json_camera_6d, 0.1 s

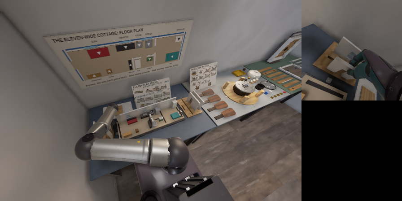R -376 228 860, 0 62 78, -93 28 -23, 7, tips 15 35 126, 22 57 126, 4 57 126, -10 40 66, -21 39 60. Base. Camera 946, 0 -62 -78
{"arm": {"position": [-0.376, 0.228, 0.860], "rotation": [0.360, 0.729, -0.582, -0.933, 0.280, -0.227], "gripper": 0.007, "thumb": [0.015, 0.035, 0.126], "index": [0.022, 0.057, 0.126], "middle": [0.004, 0.057, 0.126], "ring": [-0.010, 0.040, 0.066], "little": [-0.021, 0.039, 0.060]}, "base": [0.000, 0.000, 0.000]}

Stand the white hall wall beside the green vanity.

{"arm": {"position": [-0.376, 0.213, 0.842], "rotation": [0.361, 0.729, -0.582, -0.933, 0.280, -0.227], "gripper": 0.000, "thumb": [0.015, 0.057, 0.118], "index": [0.021, 0.048, 0.124], "middle": [0.005, 0.048, 0.123], "ring": [-0.010, 0.040, 0.066], "little": [-0.021, 0.039, 0.060]}, "base": [0.000, 0.000, 0.000]}
